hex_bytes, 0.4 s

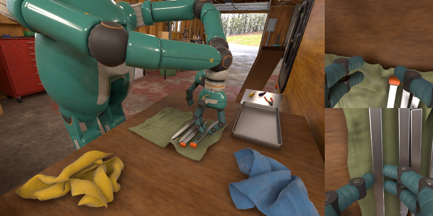R 164 308 514, -1 100 0, -79 -1 61, 9, tips 0 -14 145, 12 13 147, -12 12 147. L 158 283 680, -18 98 11, 81 21 -55, 40, tips 0 29 145, 12 -28 147, -12 -28 147. Base. Camera 1138, 1 41 91, 100 -3 0

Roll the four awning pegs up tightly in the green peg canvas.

82B8EB7BC8057FE7D8FFF800800800800800800800800800800800800800800800B03800800800800800800800800800800800800
